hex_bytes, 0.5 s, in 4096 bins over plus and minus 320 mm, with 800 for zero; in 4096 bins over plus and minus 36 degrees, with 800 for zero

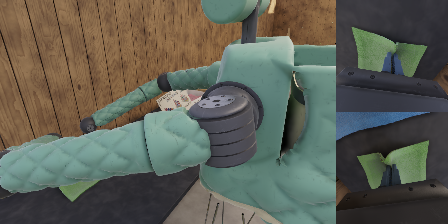R -445 716 1060, 0 100 0, 81 0 -58, 4. L -559 717 899, 0 100 0, -81 0 58, 5. Base. Camera 774, -2 39 92, 100 5 0

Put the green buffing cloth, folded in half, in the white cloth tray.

7FE7FF623800800800FFF804806620800800800F11800800800
